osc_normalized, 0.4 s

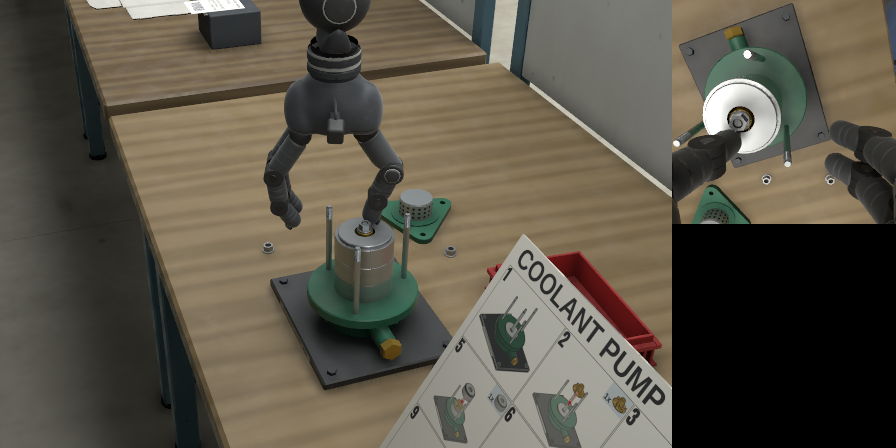R 208 -763 160, 1 0 -100, 6 100 0, 73, tips 0 -48 177, 15 48 178, -15 47 178. Base. Camera -749 -729 752, 84 -3 -54, -3 -100 1

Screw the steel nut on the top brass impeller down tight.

[-0.078, 0.017, 0.000, 0.000, 0.000, 0.000, 0.03, 0.000, 0.000, 0.000, 0.000, 0.000, 0.000, 0.000, 0.000, 0.000, 0.000, 0.000, 0.000]
